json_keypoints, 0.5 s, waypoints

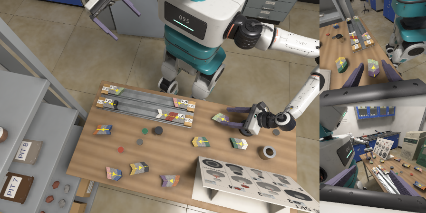R 293 -187 353, 1 92 -40, 96 -11 -25, 128. L 256 357 70, 11 -71 -69, -99 -15 -1, 68. Base. Camera 725 333 1032, -30 -25 -92, -61 79 -2
{"right": {"points": [292.2, -297.4, 401.3, 221.9, -178.9, 371.7, 364.3, -195.9, 335.2]}, "left": {"points": [243.3, 442.6, 153.7, 212.8, 350.9, 70.1, 299.9, 363.6, 70.6]}, "base": [0.0, 0.0, 0.000]}

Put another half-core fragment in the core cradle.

{"right": {"points": [292.4, -297.5, 401.4, 222.0, -179.0, 371.8, 364.4, -196.0, 335.3]}, "left": {"points": [245.8, 433.3, 118.8, 214.8, 341.9, 34.9, 302.0, 354.6, 35.2]}}
